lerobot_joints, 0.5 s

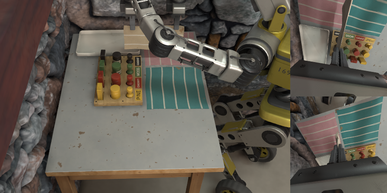R joints 135 -8 -112 71 -38 84 34, 388 95 214, 0 0 -100, -54 84 0, 2. L joints 109 27 -87 62 100 -108 -110, 538 194 213, 0 0 -100, -54 84 0, 2. Torso joints 232. Base. Camera -117 1102 1004, 37 -57 -74, -84 -54 0
{"right_j1.pos": 135.3, "right_j2.pos": -7.6, "right_j3.pos": -112.2, "right_j4.pos": 71.2, "right_j5.pos": -38.2, "right_j6.pos": 83.6, "right_j7.pos": 33.7, "right_grip.pos": 2, "left_j1.pos": 109.2, "left_j2.pos": 27.3, "left_j3.pos": -86.6, "left_j4.pos": 61.9, "left_j5.pos": 99.8, "left_j6.pos": -108.5, "left_j7.pos": -110.4, "left_grip.pos": 2, "t1.pos": 231.8, "forward.pos": 0.0, "left.pos": 0.0, "turn_left.pos": 0.0}

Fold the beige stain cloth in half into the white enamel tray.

{"right_j1.pos": 135.3, "right_j2.pos": -7.7, "right_j3.pos": -112.2, "right_j4.pos": 71.2, "right_j5.pos": -38.1, "right_j6.pos": 83.7, "right_j7.pos": 33.8, "right_grip.pos": 0, "left_j1.pos": 109.2, "left_j2.pos": 27.3, "left_j3.pos": -86.6, "left_j4.pos": 61.9, "left_j5.pos": 99.7, "left_j6.pos": -108.5, "left_j7.pos": -110.4, "left_grip.pos": 4, "t1.pos": 231.8, "forward.pos": 19.0, "left.pos": 0.0, "turn_left.pos": -0.1}
